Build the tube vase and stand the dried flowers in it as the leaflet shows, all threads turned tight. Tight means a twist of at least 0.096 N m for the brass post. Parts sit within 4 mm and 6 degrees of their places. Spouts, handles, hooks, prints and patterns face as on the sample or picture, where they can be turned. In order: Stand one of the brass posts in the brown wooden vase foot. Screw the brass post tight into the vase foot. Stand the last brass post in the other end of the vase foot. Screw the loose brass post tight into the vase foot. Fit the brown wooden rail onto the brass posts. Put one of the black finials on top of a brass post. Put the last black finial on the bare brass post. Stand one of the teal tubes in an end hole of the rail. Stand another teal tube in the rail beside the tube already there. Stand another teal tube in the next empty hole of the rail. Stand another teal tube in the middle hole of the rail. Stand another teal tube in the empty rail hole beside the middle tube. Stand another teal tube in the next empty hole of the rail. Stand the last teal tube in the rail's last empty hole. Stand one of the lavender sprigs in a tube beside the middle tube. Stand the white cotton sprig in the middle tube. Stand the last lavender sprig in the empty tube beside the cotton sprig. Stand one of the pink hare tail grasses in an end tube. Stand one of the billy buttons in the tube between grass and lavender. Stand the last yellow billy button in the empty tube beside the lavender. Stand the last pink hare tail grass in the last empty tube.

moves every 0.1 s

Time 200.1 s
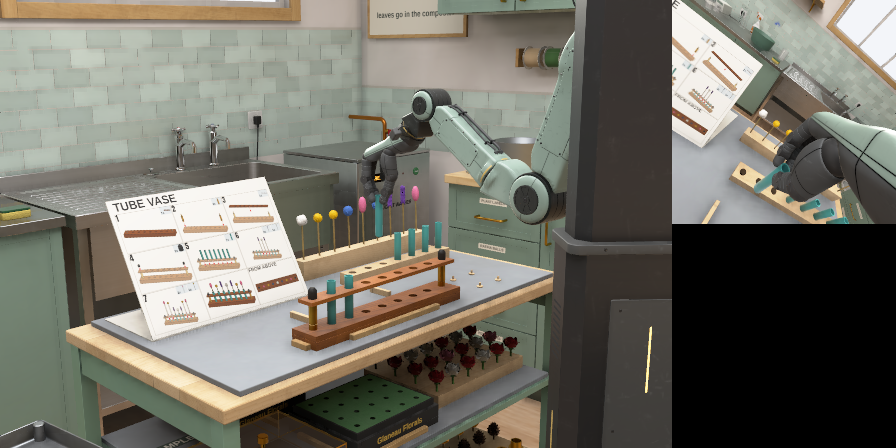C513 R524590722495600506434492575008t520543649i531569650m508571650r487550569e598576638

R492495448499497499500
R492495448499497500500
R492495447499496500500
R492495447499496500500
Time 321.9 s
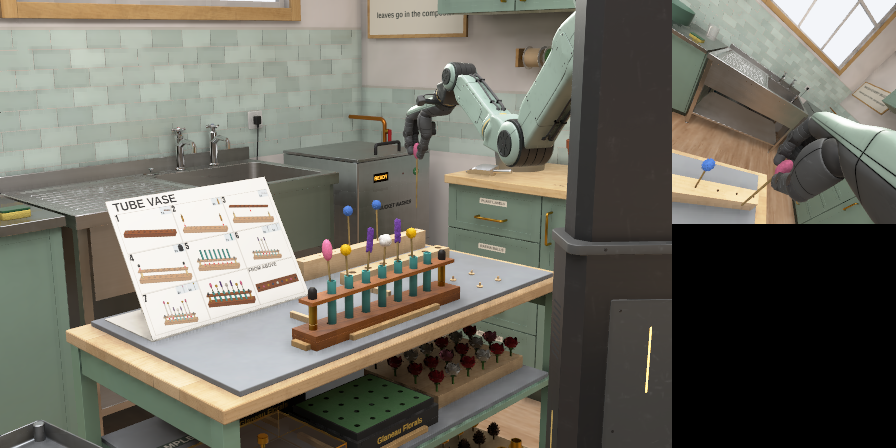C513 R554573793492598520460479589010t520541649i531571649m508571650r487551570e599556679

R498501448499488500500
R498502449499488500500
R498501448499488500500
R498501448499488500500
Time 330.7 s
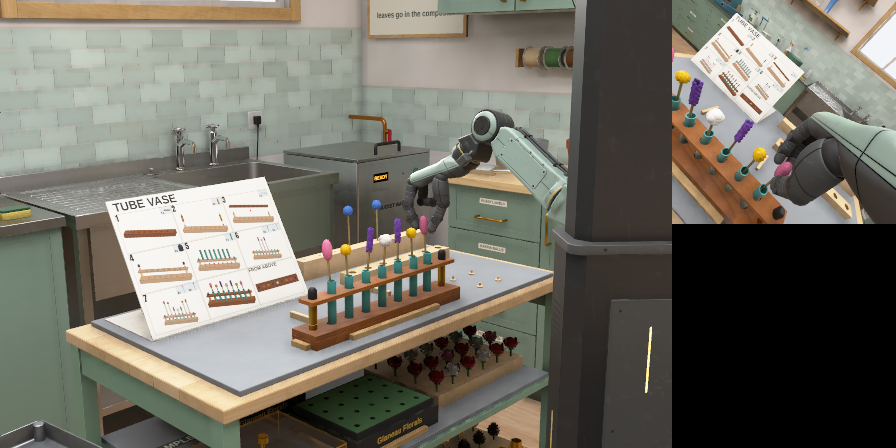C513 R547600690491599506418489557017t520538649i531573650m508575650r486548580e623581608

Rt500504500i500495500m500496500
R500501500t500504500i500495500m500496500
Rt499499500i500494500m500501500
Ri500494500m500501500
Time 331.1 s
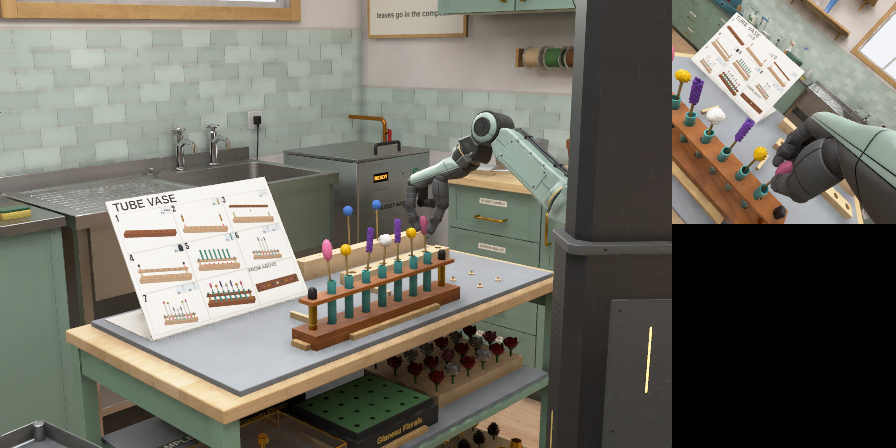C513 R547600690491599506418489557012t520540649i531569651m508573650r486548580e623581608

Ri499493500
Rt500506499i499498499m500498500r500500499
Rm500497499r500500497
Rt501507498i500500498r500500496
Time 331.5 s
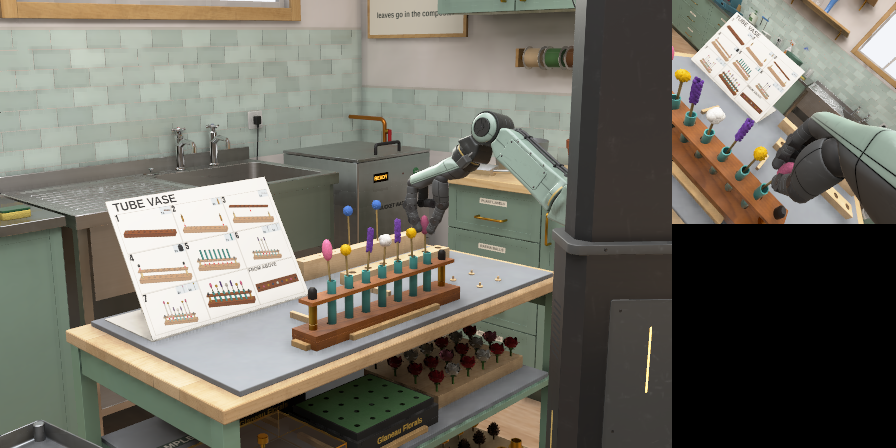C513 R547600690491599506418489557010t519541649i531565650m508574650r486548578e623581608

Rt501505499i500499499m500496499
Rr500500497
Rt500505499r500501497
Rr500501497
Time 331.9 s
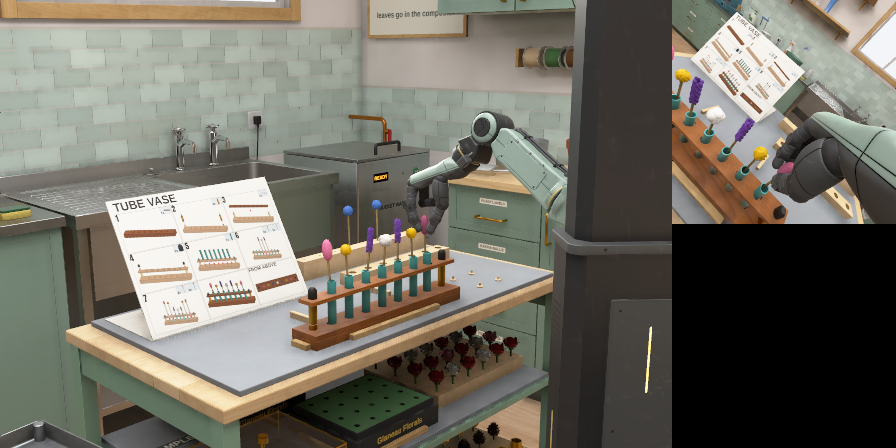C513 R547600690491599506418489557009t520541649i531565649m508573650r486549574e623581608

R500499500
R501498500500500501500
R505498500500500504500
R510499500500500507500
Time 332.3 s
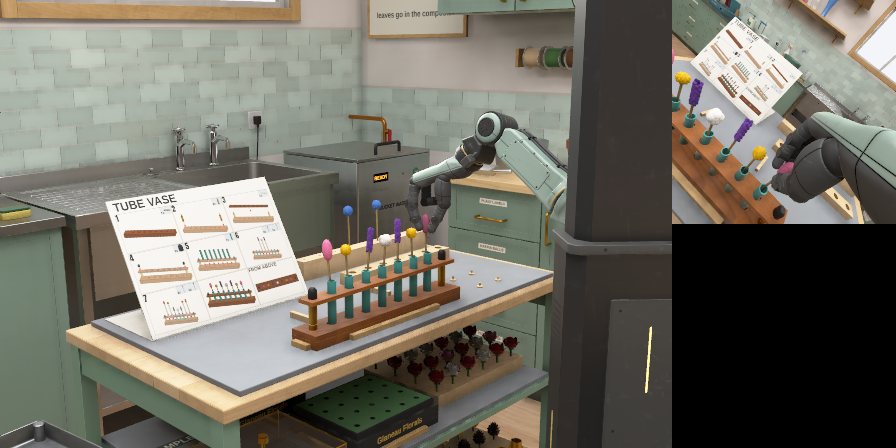C513 R547600690489599506419487557009t519541649i531565649m508573650r486549573e623581606

R510500500500500507500
R507501499501500505500
R504502500
R501503500
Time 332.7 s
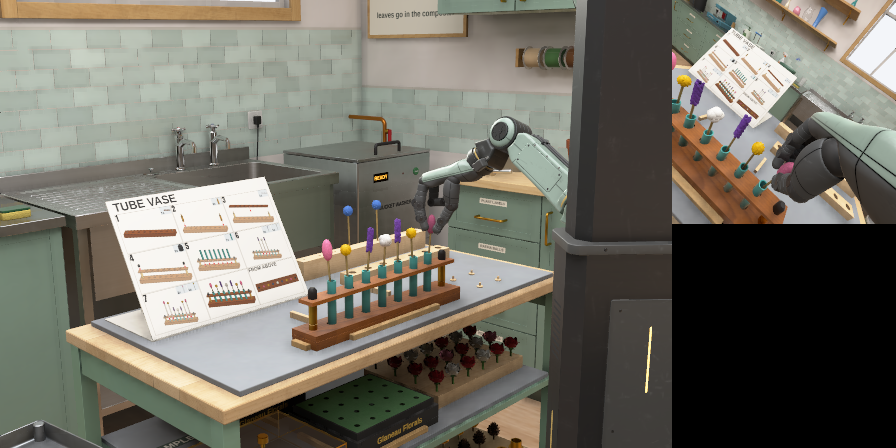C513 R551600690481598507420480556009t519541649i531565649m508573650r486549573e625581601

hold
hold
hold
Rt499504499r500500499
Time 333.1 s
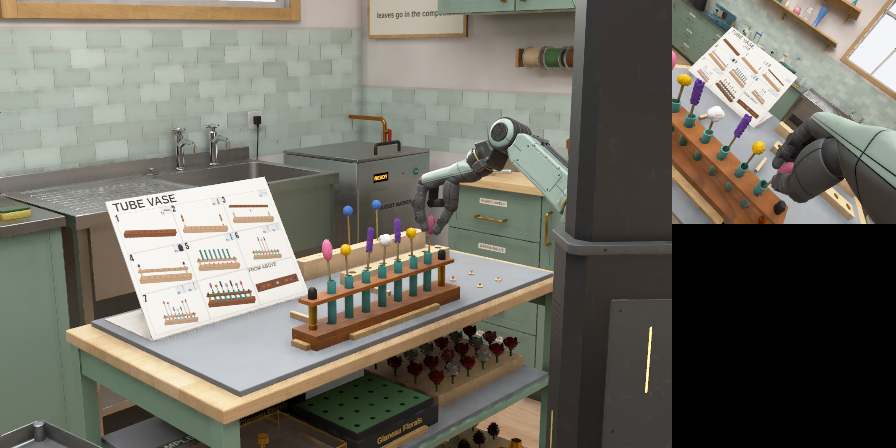C513 R550600690481598507420481557009t519541649i531565649m508573650r486549573e625581601

Rt500501500i500499500m500499500r500500499
Rt500499500i500501500m500501500r500500501
Rr500500501
Rt500499500i500502500m500501500
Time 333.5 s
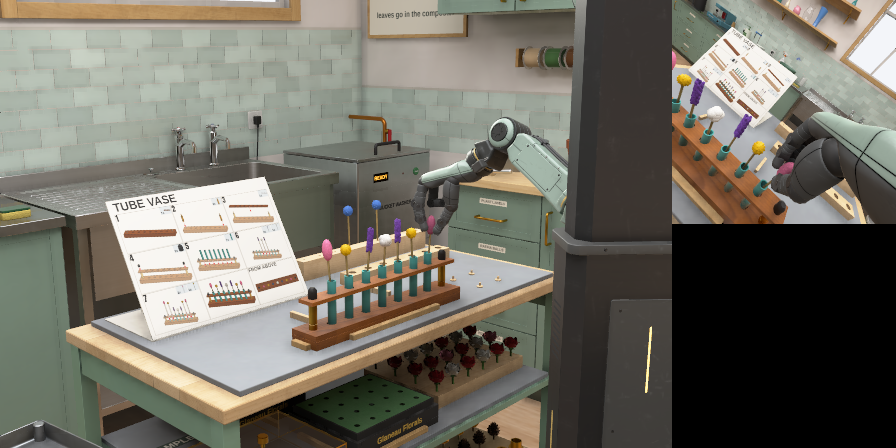C513 R550600690481598507420481557011t519540649i531565649m508575651r486549573e625581601

Rt500499500i500502500m500501500
Rt500497500i500504500m500503500
Rt500494499i500509500m500506499r500500502
Rt500494500i500511501m500506500r500499504
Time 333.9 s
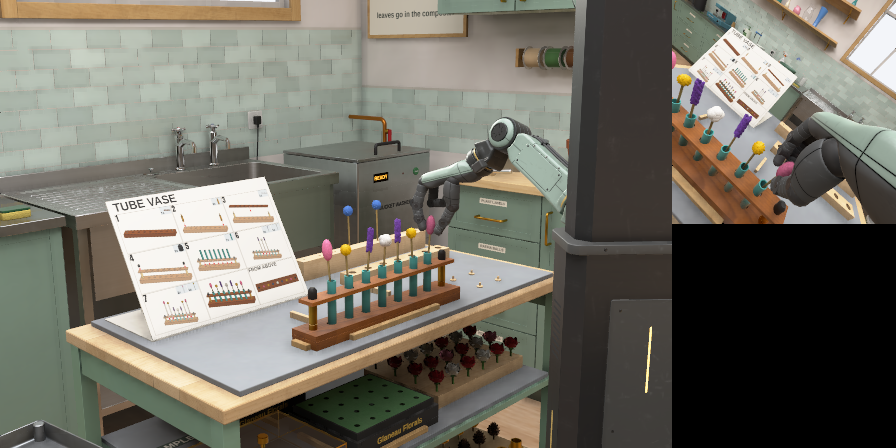C513 R550600690481598507420481557021t519536649i531572649m508579650r486549574e625581601

Rm500503500r500499505
Ri500505500m500499500
Ri500502500r500500502
Rr500500501
Rr500500501
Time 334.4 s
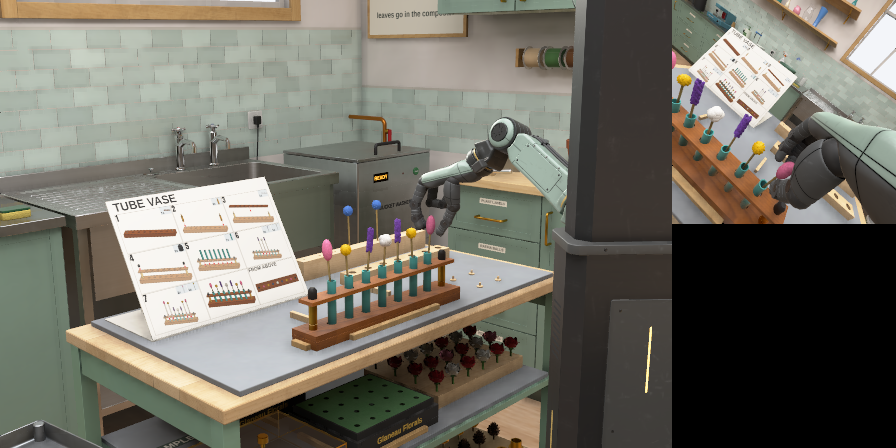C513 R550600690481598507420481557028t519532649i531579650m508579650r486548579e625581601

R500497500
R500486500
R500473500
R499461499
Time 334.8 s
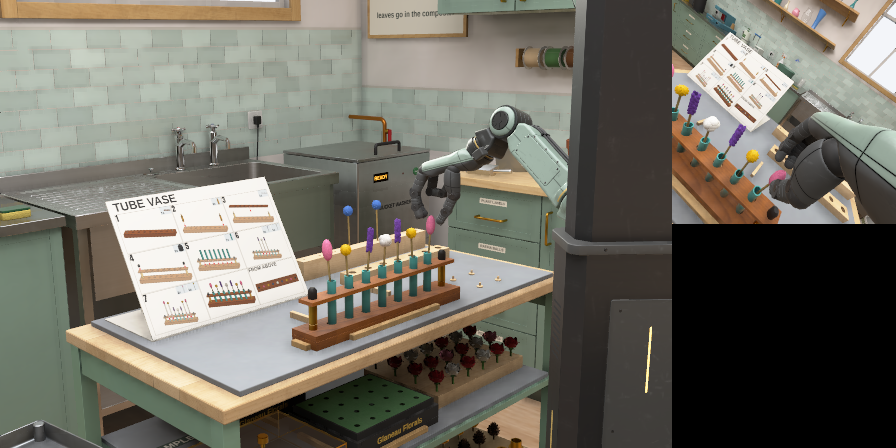C513 R550594690481598507420480557028t519532649i531579650m508579650r486548579e624581603

R496454496499500499500
R487460488499500498500
R478471479498500497500
R473484473498500496500
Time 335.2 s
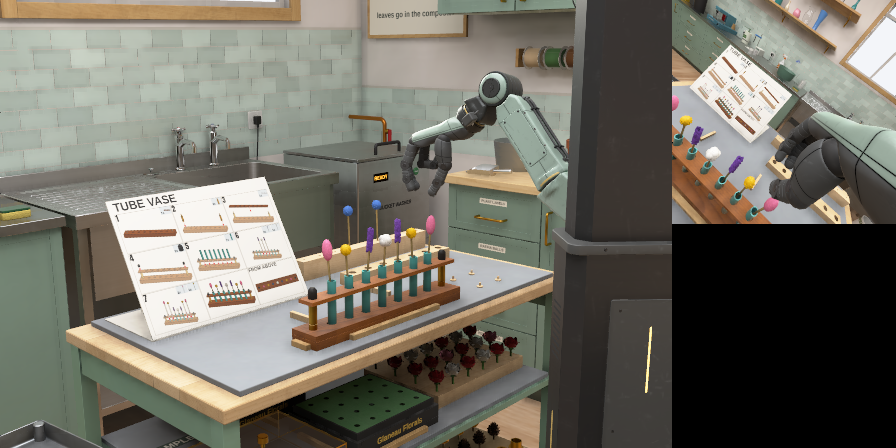C513 R545577685484598506420483557028t519532649i531579650m508579650r486548579e619582614

R471493471498500495500
R470498470498499495500
R469499469498499496500
R469499469498500496500
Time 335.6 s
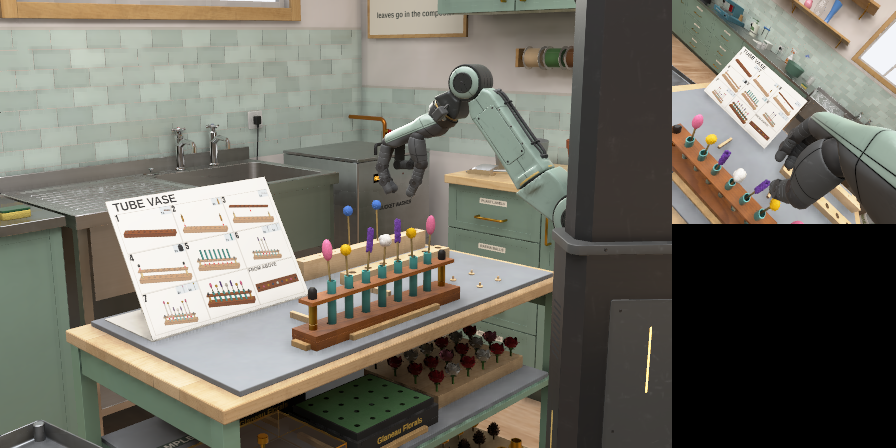C513 R532576671491600504419491557028t519532649i531579650m508579650r486548579e613581618

R468501467498500495500
R467504466497500495500
R472514472498499496500
R480523480499499498500
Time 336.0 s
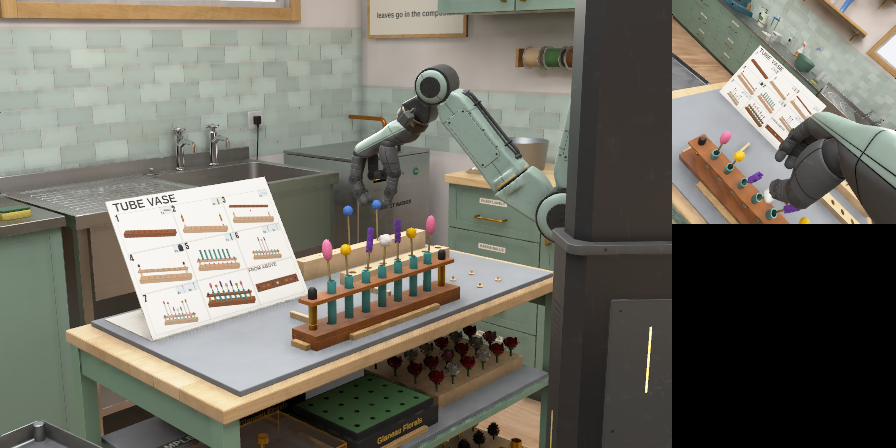C513 R518578657499600501418499557028t519532649i531579650m508579650r486548579e604580620

R490525489
R497522496499500500500
R500513500
R501505501
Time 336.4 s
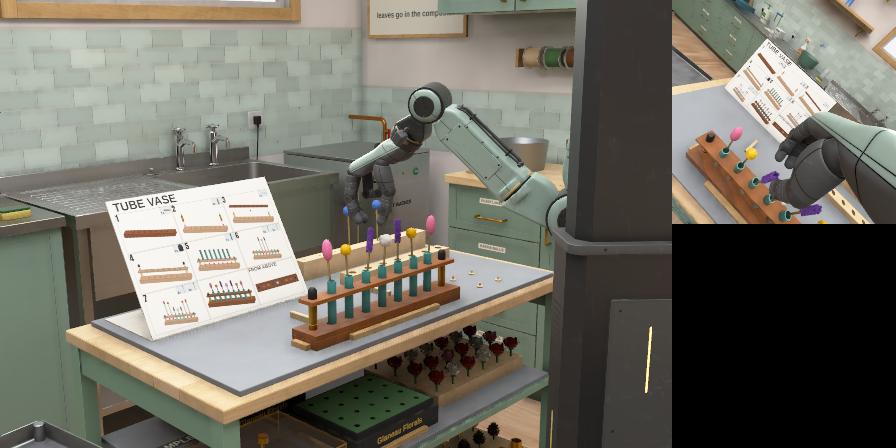C513 R515588654500600500418500557028t519532649i531579650m508579650r486548579e608581618

hold
hold
R499507500t500503500i500498500m500498500
R499516499500499501500t500507500i500494500m500495500
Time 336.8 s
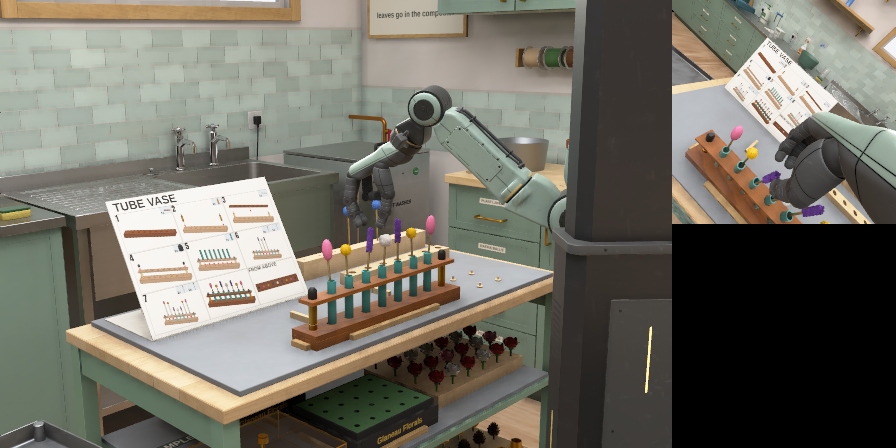C513 R515590654500600500418500557025t519534649i531578650m508578650r486548579e609581617

R499519499m500495500
R500519500t500506500i500494500m500495500
R500517500t500506500i500494500m500495500
R500514500t500505500i500494500m500495500
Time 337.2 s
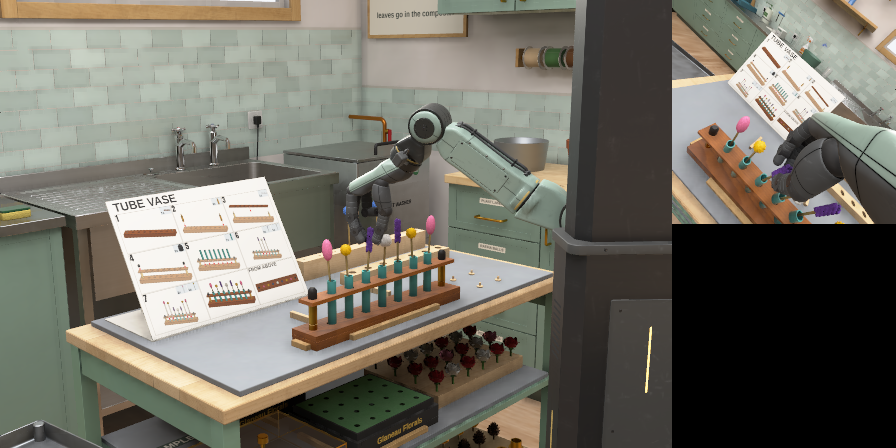C513 R515597654499600500418500557012t519541649i531571650m508572650r486548579e613581616

R500509500t500506500i500494500m500494500
R500506500t500506500i500494500m500494500
Rt500502499i500497499m500499499
Rt501506498i499498499m500499499r500500499
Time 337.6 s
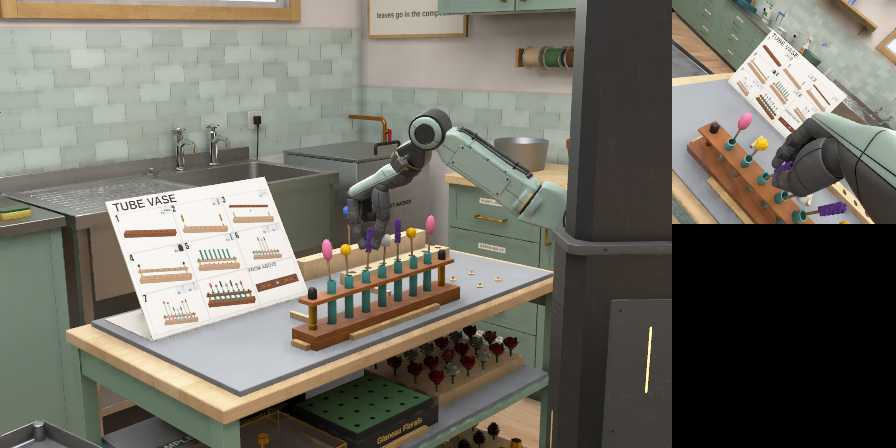C513 R515600654499600500418499557004t519544650i531566650m508568650r486548579e615581615

Rt501509496i499498498m500498498r500500496
hold
Rt501507498i499496499m500497499r500500496
Rr500500497
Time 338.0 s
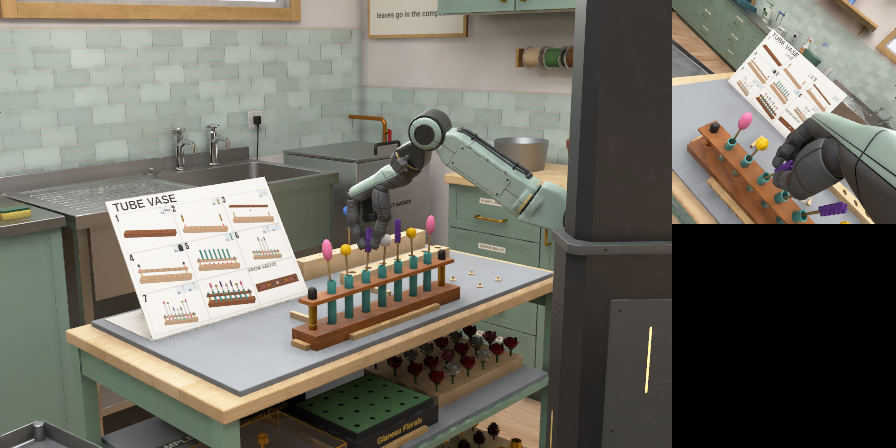C513 R515600654499600500418499557003t519545648i531567650m508568650r486549575e615581615

R500499501500500499500r500500497
R497499503499500497500r500501497
R495499505497500496500
R495499505497500496500r500501497
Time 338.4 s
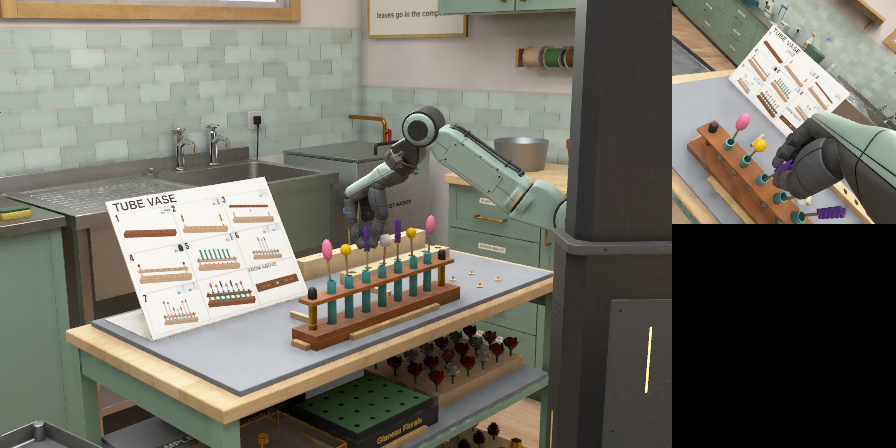C513 R514600655503600498418504557003t519545649i531566650m508568650r486549572e611581617

R496501504498500497500
hold
R500501500
hold
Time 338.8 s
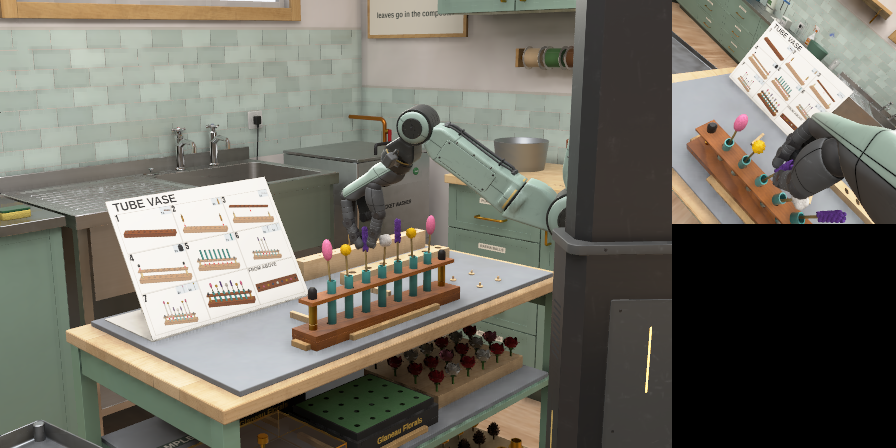C513 R513600656505600496418507557003t519545649i531566650m508568650r486550570e608581618

hold
Rt501504499i500498499m500498499r500501500
Rt500501500i500500501m500499500r500500501
Rt500499500i500501500m500501500r500499500
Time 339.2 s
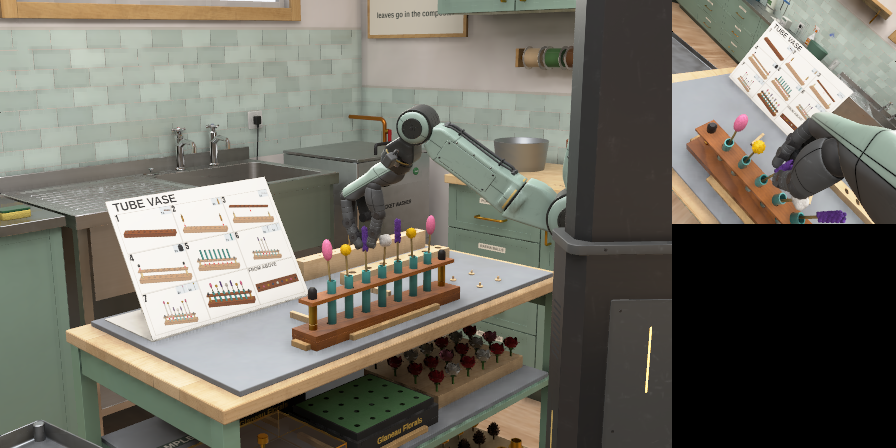C513 R513600656505600496418507557004t519544649i531567651m509568650r486550570e608581618

Rr500499500
Rt500499500i500501499m500502500
Rt500499500i500502500m500502500
Rt500495500i500506500m500506500
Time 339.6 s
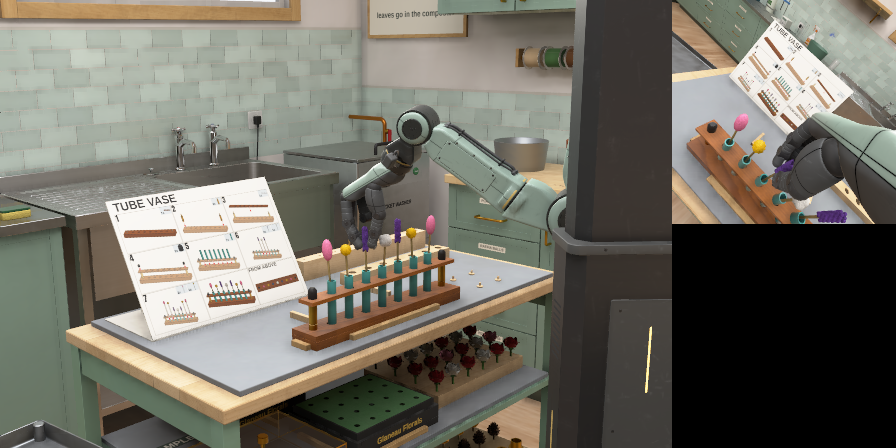C513 R513600656505600496418507557007t519543649i531568650m508570650r486549570e608581618

Rt500492500i499510500m500509500r500499505
Rt500490500i500511500m500510500r500499507
Rt500491500i500509500m500508500r500499507
Rm500504500r500500505
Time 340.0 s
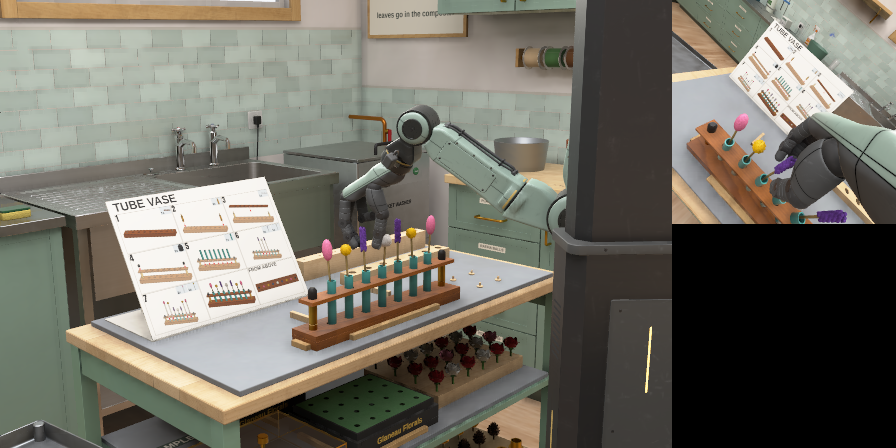C513 R513600656505600496418507557030t519532649i531581650m509581650r487548577e608581618

hold
Rr500500502
hold
R500494500r500500501
R500483500
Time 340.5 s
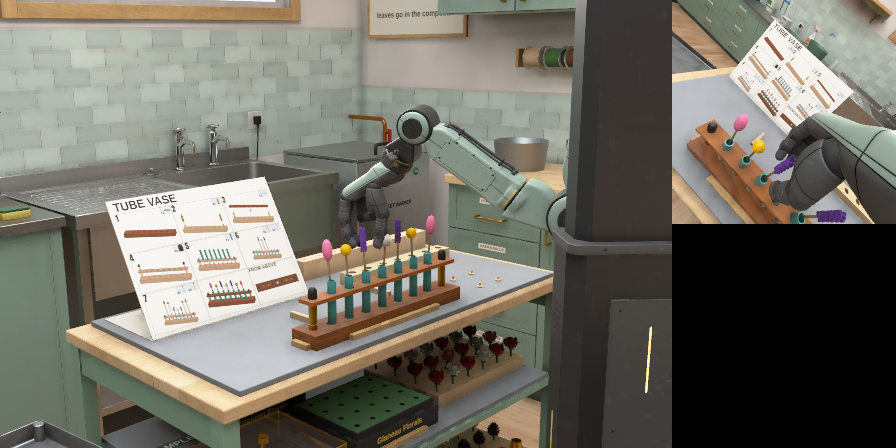C513 R513599656505600496418507557032t519530649i531582650m509582650r487548579e608581618

R500470500
R500460500
R497460503499500499500
R492467508
